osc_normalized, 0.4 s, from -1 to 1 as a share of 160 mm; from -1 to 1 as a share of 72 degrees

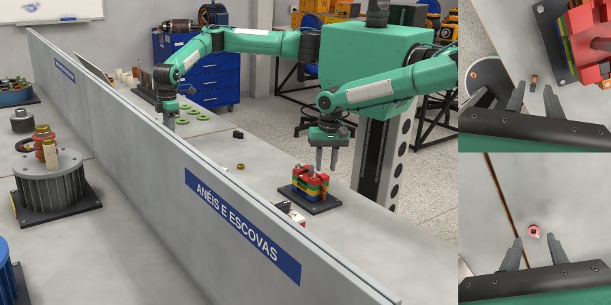R 632 -436 63, 0 1 -100, 26 97 1, 43. L 447 120 62, 0 1 -100, 75 -66 0, 32. Base. Camera 1447 793 622, -61 -68 -40, -74 67 1

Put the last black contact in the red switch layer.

[0.005, -0.020, -0.025, -0.002, -0.003, 0.007, 0.22, -0.001, -0.007, -0.019, 0.000, 0.000, 0.000, 0.42, 0.000, 0.000, 0.000]
